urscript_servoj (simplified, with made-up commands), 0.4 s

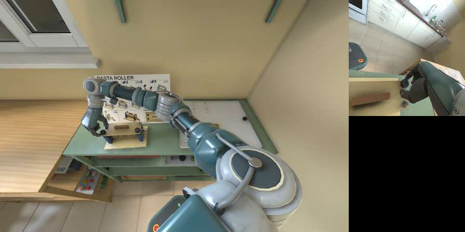R joints 69 15 -62 60 96 -89 -75, 583 30 123, 0 -2 -100, -42 91 -2, 16, tips 15 25 124, 15 69 126, 6 43 74, -9 40 65, -21 39 59. Torso joints 722. Base. Head -39 50. Camera 115 -51 618, 50 -40 -77, -63 -78 0
servoj([1.1993, 0.2609, -1.0827, 1.0466, 1.6720, -1.5447, -1.3022])
rq_move(213)
set_thumb([0.015, 0.025, 0.124])
set_index([0.015, 0.069, 0.126])
set_middle([0.006, 0.043, 0.074])
set_ring([-0.009, 0.040, 0.065])
set_little([-0.021, 0.039, 0.059])
set_torso([0.722])
set_base([0.000, 0.000, 0.0000])
set_head([-0.6801, 0.8744])

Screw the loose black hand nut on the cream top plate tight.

servoj([1.2374, 0.2057, -1.1096, 0.9361, 1.7062, -1.6422, -1.4977])
rq_move(231)
set_thumb([0.015, 0.032, 0.124])
set_index([0.015, 0.068, 0.126])
set_middle([0.006, 0.043, 0.075])
set_ring([-0.009, 0.040, 0.066])
set_base([0.000, 0.000, 0.0002])
